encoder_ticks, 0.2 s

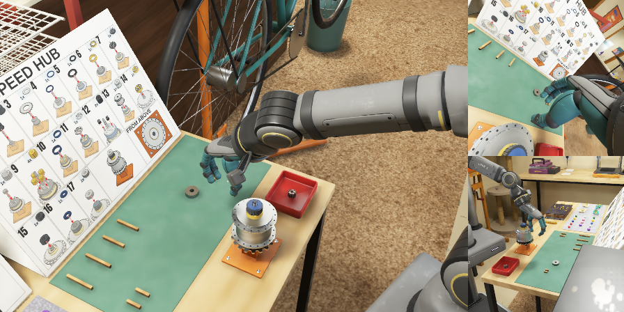R joints -7 -4 16 119 -23 33 39, 451 135 112, -2 -1 -100, 100 0 -2, 34, tips 13 16 105, 20 63 105, 5 62 105. Torso joints 440. Camera 14 538 722, 53 -51 -68, -69 -72 1
1972,2007,2229,3397,1784,2429,2488,34,13,16,105,20,63,105,5,62,105,440

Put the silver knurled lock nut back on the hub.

1973,2047,2147,3382,2107,2346,1963,34,13,16,105,20,63,105,5,63,105,440
